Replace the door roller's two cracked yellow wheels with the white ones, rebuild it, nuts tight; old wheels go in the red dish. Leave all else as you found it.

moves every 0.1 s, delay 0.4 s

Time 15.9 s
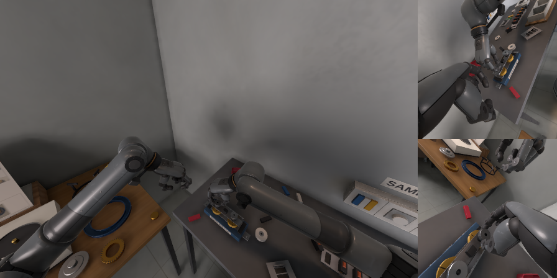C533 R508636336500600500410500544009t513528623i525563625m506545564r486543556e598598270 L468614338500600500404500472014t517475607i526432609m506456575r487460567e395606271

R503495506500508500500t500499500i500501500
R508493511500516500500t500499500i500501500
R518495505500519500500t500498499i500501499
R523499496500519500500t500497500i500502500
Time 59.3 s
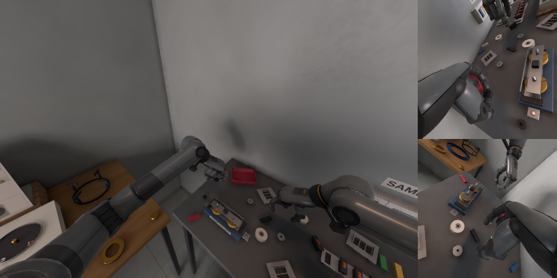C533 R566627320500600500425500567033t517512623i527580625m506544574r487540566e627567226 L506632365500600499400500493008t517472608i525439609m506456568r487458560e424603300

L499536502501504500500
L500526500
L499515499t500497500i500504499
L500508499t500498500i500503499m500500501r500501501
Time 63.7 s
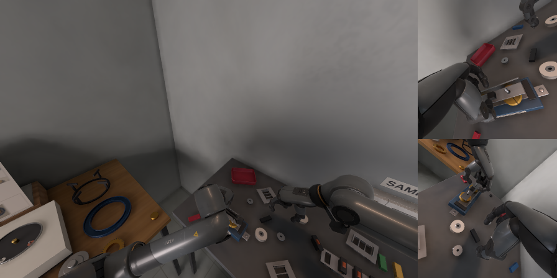C533 R566627320500600500425500566033t517512623i527580625m506544575r487540566e627567227 L514639331500600500458500409015t518476607i526432609m506456575r487460566e426624276

Lt500498499i500502499m500500499r500500499
Lt500500501i500500501m500500501r500500501
Lt500500501
Lt500499501i500502501
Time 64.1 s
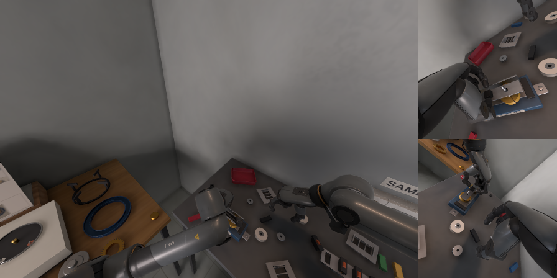C533 R566627320500600500425500566033t517512623i527580625m506544575r487540566e627567227 L514642331500600500458500409012t518473607i526434609m506456574r487460566e425624275

Lt500496500i500505500
L500500500t500495500i500506500
Li500506500
Li500506500
Lt500503499i500501499
Lt500501499i500502498r500500499
Lt501497498i500504497m500500497r500500497
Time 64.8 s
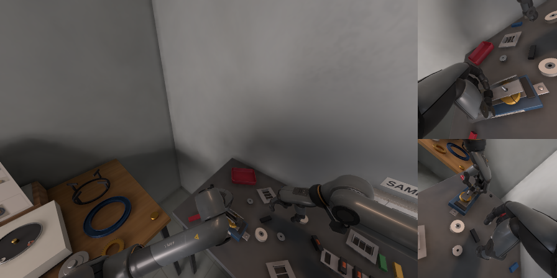C533 R566627320500600500425500566033t517512623i527580625m506544575r487540566e627567227 L514642331500600500458500409006t518470608i525438609m506456575r487460567e425624275

Lt501495498i500505497
L500501499m500500497r500500497
Lt500495498i499507497m500500497r500500497
L500501499t500495499m500500497r500500497
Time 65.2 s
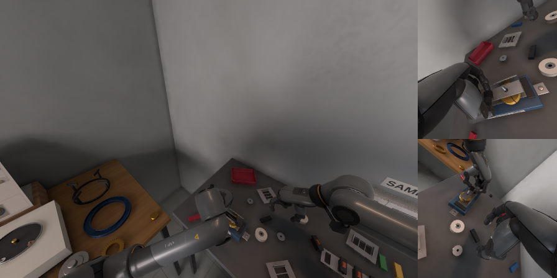C533 R566627320500600500425500566033t517512623i527580625m506544575r487540566e627567227 L514642331500600500458500409006t517471607i525442609m506456575r487460567e425624275

Lm500500497r500500497
Lm500500497r500500497
Lm500500497
Lm500500497r500499498
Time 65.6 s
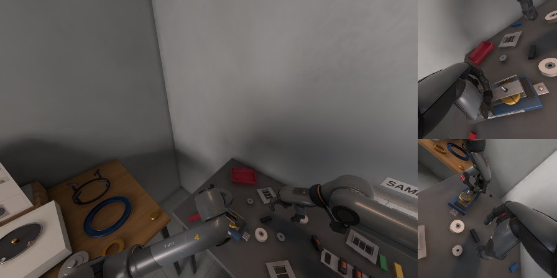C533 R566627320500600500425500566033t517512623i527580625m506544575r487540566e627567227 L514642331500600500458500409003t517469606i525442608m506456571r487460563e425624275

L500500499
L499495499m500499498r500499499
L499489500
L500484500r500499499
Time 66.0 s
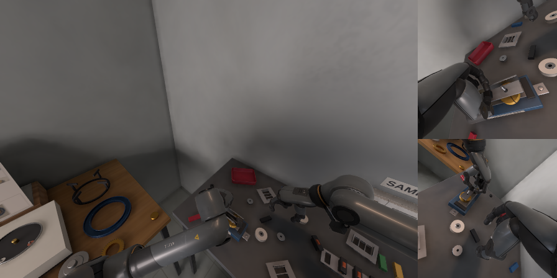C533 R566627320500600500425500566033t517512623i527580625m506544575r487540566e627567227 L514642331500600500458500409003t517469607i525443609m506456567r487460559e425624275

L501481500
L508478508500502500500
L517478519500503500500
L527486529500503500500
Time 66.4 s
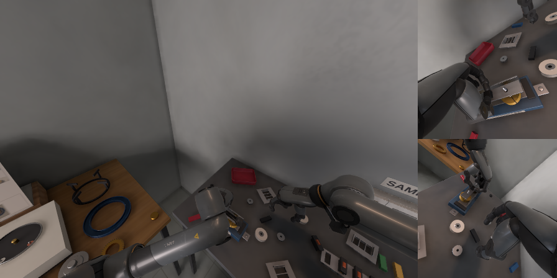C533 R566627320500600500425500566033t517512623i527580625m506544575r487540566e627567227 L514640331500600500458500409003t517469607i525442609m506455564r487459558e426624275

L533498535500504501500
L531516533501504500500
L526532527501504499500
L516544517501504499500
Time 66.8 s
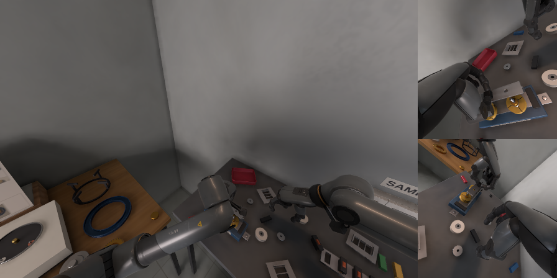C533 R566627320500600501425500566033t517512623i527580625m506544575r487540566e627567227 L518631335500600500456500410003t517469607i525443609m506455564r487458557e432622282

L507547508501504499500
L502542502
L501531500501501500500
L500519499500501500500
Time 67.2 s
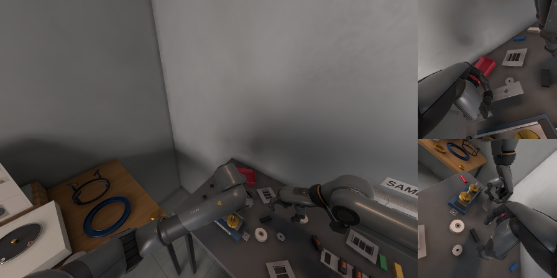C533 R566627320500600500425500566033t517512623i527580625m506544575r487540566e627567227 L530637349499600499451499413003t517469607i525443609m506455564r487458557e442618290

L499510500
L499504500
hold
hold
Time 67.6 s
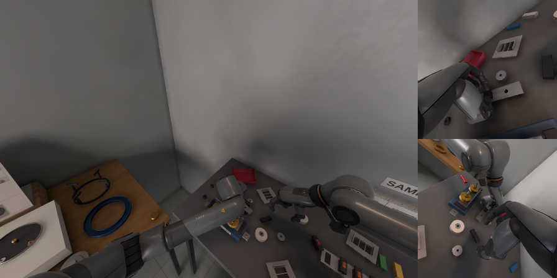C533 R566627320500600500425500566033t517512623i527580625m506544575r487540566e627567227 L533654351500600500447500415003t517469607i525443609m506455564r487458557e442620287

Lt502496499i500505498
L499501500t501499499i500502499
Lt500501500i500499500
L499499500t500501500i500498500
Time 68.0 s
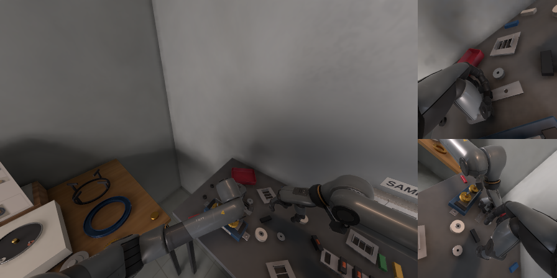C533 R566627320500600501425500566033t517512623i527580625m506544575r487540566e627567227 L532657351500600500447500415004t517469607i525443609m506455564r487458557e442620286

L500494500t499502500i500498500
L500487500500501500500t500503500i500498500e497496506
L500479499501508500500t500505500i501493500m500500502r500501502
L499474499500515500500t501503500i501493500m500501505r500501505
L498473500500518500500t500501500m500500506r500501505
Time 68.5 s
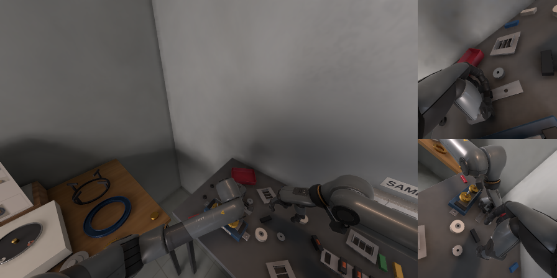C533 R566627320500600500425500566033t517512623i527580625m506544575r487540566e627567227 L532656351500600500447500415006t517470607i525442609m506455564r487458557e442620286

L497472499500519500500m500500506r500501506
L494473497500519500500m500500505r500501505
L491473496500519500500t500499500m500501504
L487477494499519500500r500500502
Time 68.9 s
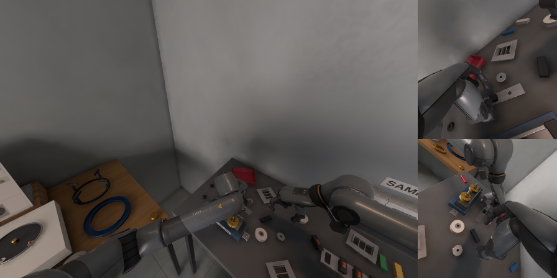C533 R566627320500600500425500566033t517512623i527580625m506544575r487540566e627567227 L532648351500600500438500422013t517475607i526436609m506456566r487459559e439618290

L484480492499518500500
L480486490500518500500m500500501
L477492488500519500500
L475497487499519500500
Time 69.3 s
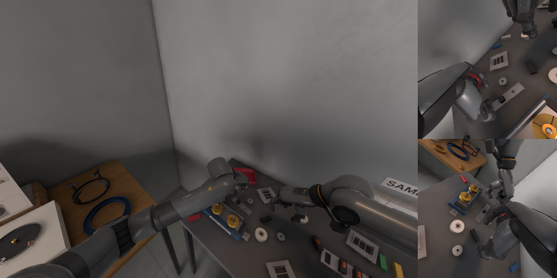C533 R566627320500600500425500566033t517512623i527580625m506544575r487540566e627567227 L530636350500600501418500443013t517474607i526434609m506456573r487460566e434612295

L475500487499518500500
L476505488499518500500
L477510489500519500500
L481516491500519500500
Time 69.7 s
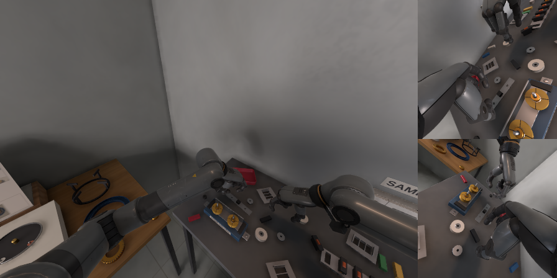C533 R566627320500600500425500566033t517512623i527580625m506544575r487540566e627567227 L520630345500600501404500472012t517474607i526434609m506456575r487460566e422607296

L486521493500518501500
L493523496499514501500
L498522499499509500500
L500514500500504500500
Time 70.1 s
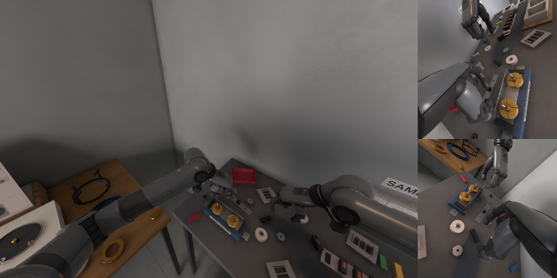C533 R566627320500600500425500566033t517512623i527580625m506544575r487540566e627567227 L512631340501600501400501496012t517474607i526434609m506456575r487460566e416606294

hold
hold
hold
hold
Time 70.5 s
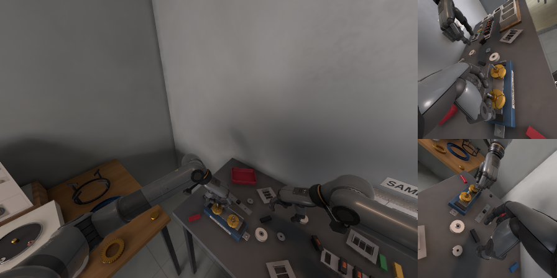C533 R566627320500600500425500566033t517512623i527580625m506544575r487540566e627567227 L508641338500600500402500518012t517474607i526434609m506456575r487460566e415606293

L500500500
L500501500
L500503500
L500504500
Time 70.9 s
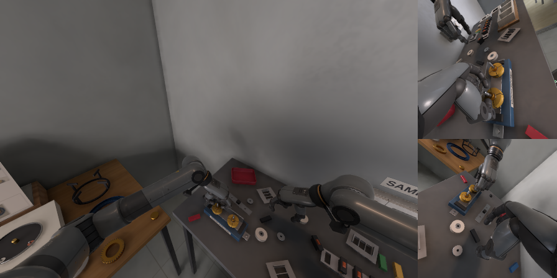C533 R566627320500600500425500566033t517512623i527580625m506544575r487540566e627567227 L508642338500600500402500518012t517474607i526434609m506456575r487460566e415606293

L499505500
L499506499
L500506499
L500506500
L500505500
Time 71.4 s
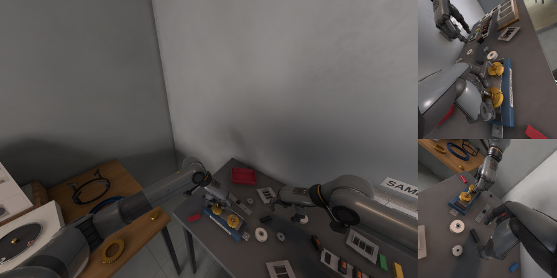C533 R566627320500600500425500566033t517512623i527580625m506544575r487540566e627567227 L508643338500600500402500518012t517474607i526434609m506456575r487460566e415607293

L500503500
L500500500t500500501
Li500499501
Lt501501501
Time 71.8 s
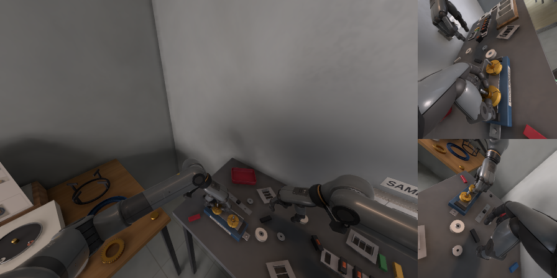C533 R566627320500600500425500566033t517512623i527580625m506544575r487540566e627567227 L508646338500600500402500518012t517474607i526434609m506456575r487460566e415607292

hold
hold
hold
hold
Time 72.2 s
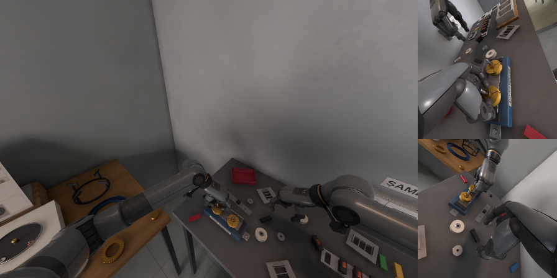C533 R566627320500600500425500566033t517512623i527580625m506544575r487540566e627567227 L508646338500600500402500518012t517473607i526434609m506456575r487460566e415607292

Lt500495500i500505500
hold
Li500505500
Li500498500
Lt500503500i500501500
Lt500501499i500503499m500500499r500500499
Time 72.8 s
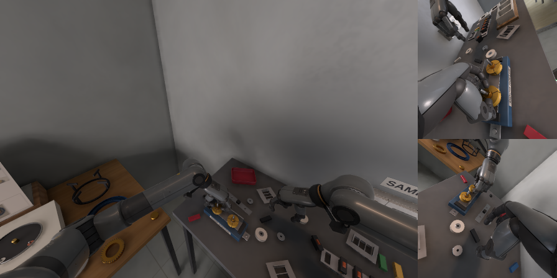C533 R566627320500600500425500566033t517512623i527580625m506544575r487540566e627567227 L508646338500600500402500518009t518472608i526436609m506456575r487460566e415607292

Lt500499499i500505498m500500497r500500497
hold
Lt500497499i500503499m500500497r500500497
Lm500500497r500500497
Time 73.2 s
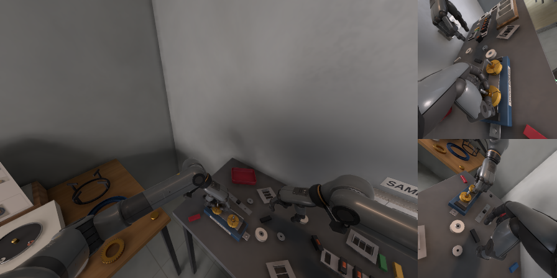C533 R566627320500600500425500566033t517512623i527580625m506544575r487540566e627567227 L508646338500600500402500518007t518470607i525438609m506456575r487460566e415607292

Lm500500497r500500497
Li500503500m500500497r500500497
Lm500500497
L500495500t501497500i500504499m500500497r500499498
